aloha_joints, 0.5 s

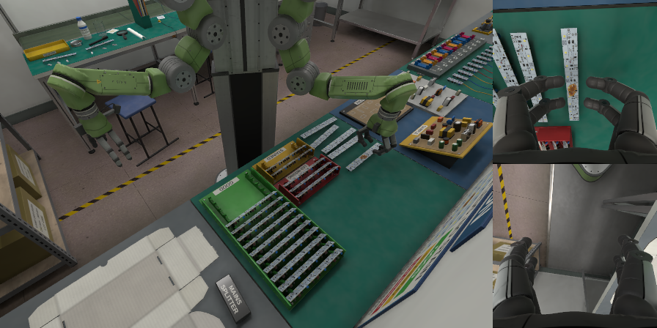R joints 55 -33 73 73 118 150 16, 277 -474 153, 0 0 -100, 67 74 0, 126, tips 18 -74 147, 18 74 147, -18 74 147, -18 -74 147. L joints 56 -25 38 91 132 132 -72, 254 450 44, 0 0 -100, 85 53 0, 28, tips 18 22 130, 18 -21 130, -18 -22 130, -18 22 131. Torso joints 760. Base. Camera 914 -38 736, -67 1 -74, 7 100 -4
[0.972, -0.437, 0.666, 1.595, 2.302, 2.305, -1.261, 0.22, 0.018, 0.022, 0.130, 0.018, -0.021, 0.130, -0.018, -0.022, 0.130, -0.018, 0.022, 0.131, 0.954, -0.569, 1.273, 1.280, 2.060, 2.621, 0.271, 1.00, 0.018, -0.074, 0.147, 0.018, 0.074, 0.147, -0.018, 0.074, 0.147, -0.018, -0.074, 0.147, 0.760, 0.000, 0.000, 0.000]

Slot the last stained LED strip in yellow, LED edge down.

[0.968, -0.433, 0.650, 1.595, 2.314, 2.280, -1.241, 0.22, 0.018, 0.023, 0.130, 0.018, -0.022, 0.130, -0.018, -0.022, 0.130, -0.018, 0.022, 0.131, 0.954, -0.569, 1.272, 1.280, 2.060, 2.620, 0.272, 1.00, 0.018, -0.074, 0.147, 0.018, 0.074, 0.147, -0.018, 0.074, 0.147, -0.018, -0.074, 0.147, 0.760, 0.000, 0.000, 0.000]
